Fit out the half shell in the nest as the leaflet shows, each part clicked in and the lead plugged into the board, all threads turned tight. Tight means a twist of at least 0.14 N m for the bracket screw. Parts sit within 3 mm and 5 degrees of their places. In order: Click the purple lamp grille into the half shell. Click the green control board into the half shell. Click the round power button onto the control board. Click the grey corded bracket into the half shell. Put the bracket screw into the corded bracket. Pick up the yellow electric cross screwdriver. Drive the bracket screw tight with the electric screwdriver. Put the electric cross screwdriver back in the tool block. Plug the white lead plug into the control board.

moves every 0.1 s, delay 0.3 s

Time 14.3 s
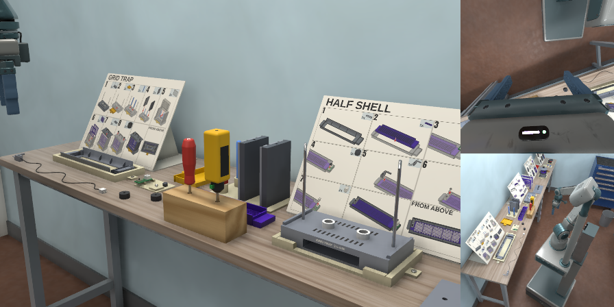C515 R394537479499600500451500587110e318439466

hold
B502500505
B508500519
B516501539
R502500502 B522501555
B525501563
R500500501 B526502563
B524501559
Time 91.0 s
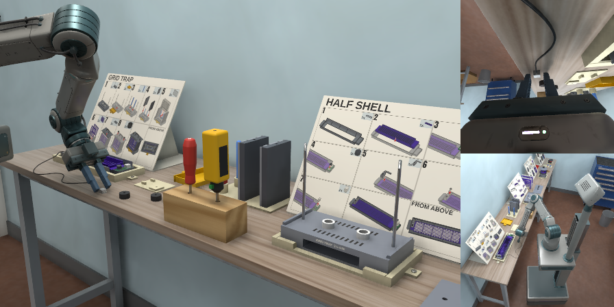C515 R415605557550574456567500575026e416502527

R500499500500500500474
hold
R500500500
hold
hold
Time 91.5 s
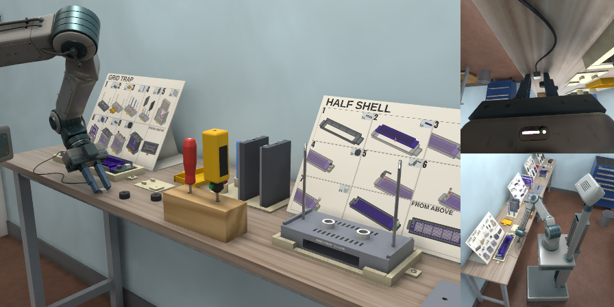C515 R415606557550574456566500575013e416502526

hold
R500495500
R500489501e498488500
R500481502501500502500e495480496
R501477505504500505500e492473486
R504477511510501511500
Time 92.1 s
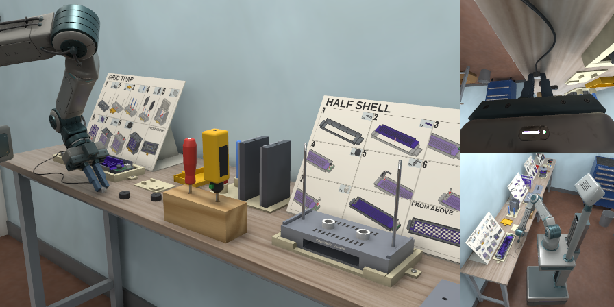C515 R415604557550574456566500575013e416500526

R505482519516501518500
R508489528522500525500
R510495534527500530500e485498452
R510496537530500532500e488505462
R511495539531501532500e493510473
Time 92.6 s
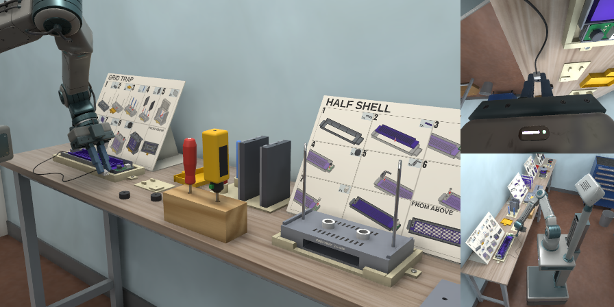C515 R417594565529592473567501574013e409488510

R511493539531501533500e500524483
R512492538531501533500e506537490
R511494535529501530500e509544497
R510497530525501526500e510544505
R507502522518500519500e509536510
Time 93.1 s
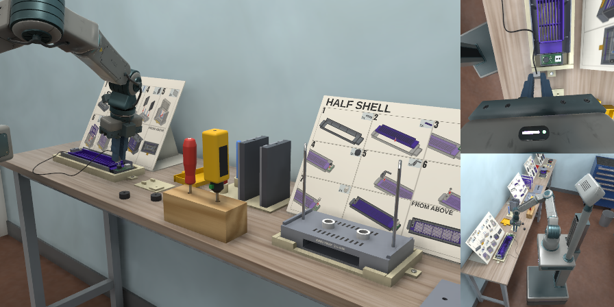C515 R422591584471592525567501574013e407497498

R504506514511500512500e507521512
R501507507506500506500e505507511
R500506503
R500504500
hold
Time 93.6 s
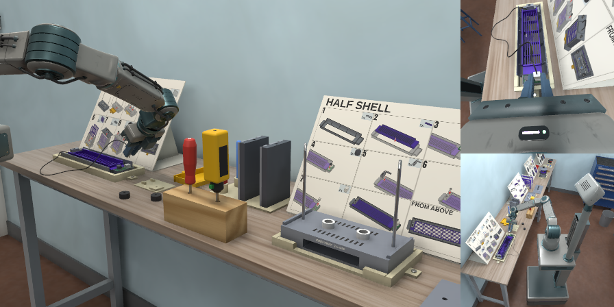C515 R425592594445568549567500574013e411512503

hold
hold
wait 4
R499501501e501497503
R498503501e502494506
R498504501e501493505
